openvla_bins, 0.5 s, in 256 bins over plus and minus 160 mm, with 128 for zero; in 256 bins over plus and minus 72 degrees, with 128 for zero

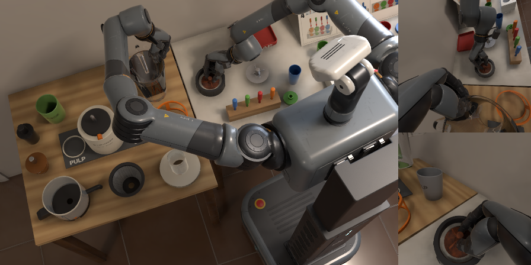R 44 -205 1788, -20 68 71, -66 -63 41, 3, tips 16 31 124, 24 57 125, 6 44 73, -13 41 64. L -134 -236 1566, -16 65 74, -56 56 -62, 0, tips 17 -42 123, 24 -57 124, 6 -57 125, -13 -51 121. Base. Camera 1629, -8 -37 -93

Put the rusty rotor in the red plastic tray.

127 122 113 128 128 128 0 128 128 128 129 130 128 128 128 125 128 128 126 128 128 128 128 128 128 1 128 129 128 128 128 128 128 129 127 128 128 128 128 128 128
